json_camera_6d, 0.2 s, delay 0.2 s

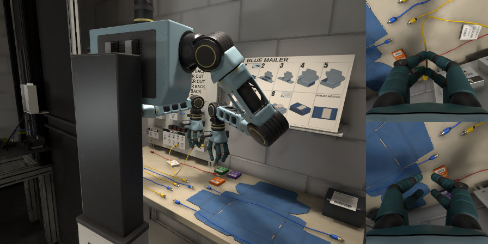R 155 163 1008, 3 97 23, -39 -20 90, 15, tips 19 -16 131, 19 15 131, -19 16 131, -19 -15 131. L 61 117 1157, -3 97 23, -44 -21 87, 0, tips 19 5 131, 19 -5 132, -19 -9 131, -19 3 127. Base. Camera 520, 2 -98 -21
{"right": {"position": [0.155, 0.163, 1.008], "rotation": [-0.919, 0.112, -0.379, -0.394, -0.198, 0.897], "gripper": 0.015, "thumb": [0.019, -0.016, 0.131], "index": [0.019, 0.015, 0.131], "middle": [-0.019, 0.016, 0.131], "ring": [-0.019, -0.015, 0.131]}, "left": {"position": [0.061, 0.117, 1.157], "rotation": [-0.899, 0.076, -0.431, -0.437, -0.214, 0.874], "gripper": 0.000, "thumb": [0.019, 0.005, 0.131], "index": [0.019, -0.005, 0.132], "middle": [-0.019, -0.009, 0.131], "ring": [-0.019, 0.003, 0.127]}, "base": [0.000, 0.000, 0.000]}

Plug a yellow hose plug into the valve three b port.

{"right": {"position": [0.159, 0.164, 1.005], "rotation": [-0.919, 0.110, -0.379, -0.394, -0.200, 0.897], "gripper": 0.015, "thumb": [0.019, -0.015, 0.132], "index": [0.019, 0.015, 0.131], "middle": [-0.019, 0.016, 0.131], "ring": [-0.019, -0.016, 0.131]}, "left": {"position": [0.065, 0.117, 1.154], "rotation": [-0.899, 0.075, -0.431, -0.436, -0.216, 0.873], "gripper": 0.000, "thumb": [0.019, -0.012, 0.122], "index": [0.019, 0.021, 0.116], "middle": [-0.019, 0.012, 0.118], "ring": [-0.019, -0.012, 0.119]}, "base": [0.000, 0.000, 0.000]}
